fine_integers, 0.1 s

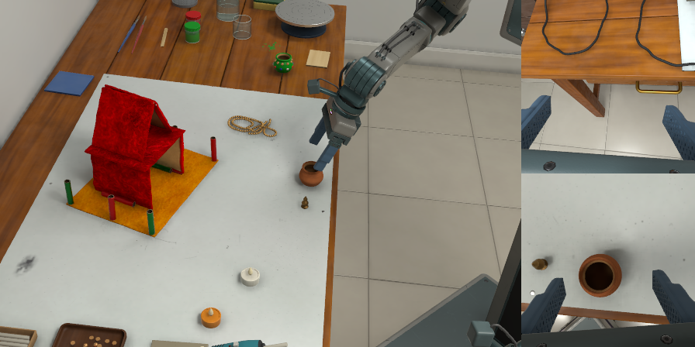R 316 -397 842, 32 -23 -92, -58 -81 1, 85. L 705 250 952, 60 -33 -73, -67 -71 -23, 110. Camera 1249 515 1812, -50 -60 -62, -78 62 4
31637,-39724,84198,28173,-9022,5751,8500,70537,24979,95199,26202,-11718,11224,11000

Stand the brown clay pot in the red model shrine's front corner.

32476,-38979,82080,28180,-9040,5761,8500,70526,24946,95210,26194,-11721,11243,11000
